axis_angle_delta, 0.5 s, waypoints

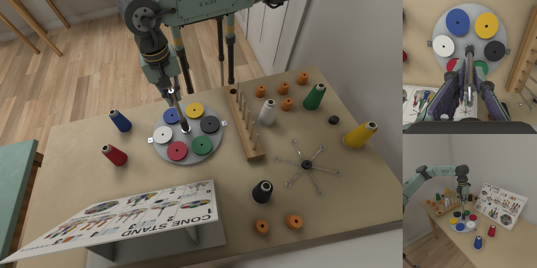R 647 -176 212, 1 0 -100, -10 100 0, 15. Base. Camera 1045 -108 646, -50 -2 -87, 18 97 -13

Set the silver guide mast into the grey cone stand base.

position: 0.1 0.3 -0.1; rotation: 0.00 0.00 -1.00 66.1; gripper: 0.0
base: -0.1 0.0 0.0
